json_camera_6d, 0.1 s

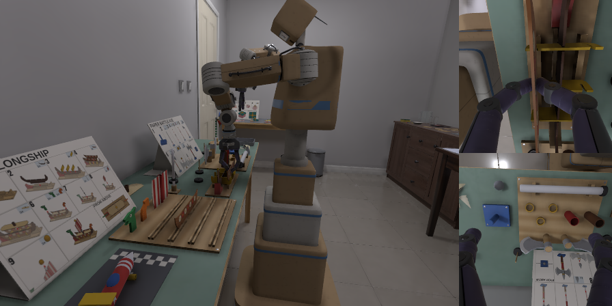R 73 -274 1508, -2 97 25, -18 24 -95, 126, tips 0 -74 146, 0 74 147. L 4 75 1111, 4 97 26, -99 0 17, 0, tips 0 6 145, 0 -7 146. Base. Camera 423, 2 -97 -25
{"right": {"position": [0.073, -0.274, 1.508], "rotation": [0.984, 0.061, -0.166, -0.176, 0.242, -0.954], "gripper": 0.126, "thumb": [0.000, -0.074, 0.146], "index": [0.000, 0.074, 0.147]}, "left": {"position": [0.004, 0.075, 1.111], "rotation": [-0.161, 0.258, -0.952, -0.986, -0.005, 0.166], "gripper": 0.000, "thumb": [0.000, 0.006, 0.145], "index": [0.000, -0.007, 0.146]}, "base": [0.000, 0.000, 0.000]}

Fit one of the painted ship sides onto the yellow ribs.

{"right": {"position": [0.073, -0.274, 1.508], "rotation": [0.984, 0.061, -0.166, -0.176, 0.242, -0.954], "gripper": 0.126, "thumb": [0.000, -0.074, 0.146], "index": [0.000, 0.074, 0.147]}, "left": {"position": [0.004, 0.080, 1.113], "rotation": [-0.161, 0.259, -0.952, -0.986, -0.005, 0.165], "gripper": 0.000, "thumb": [0.000, -0.016, 0.131], "index": [0.000, 0.027, 0.123]}, "base": [0.000, 0.000, 0.000]}
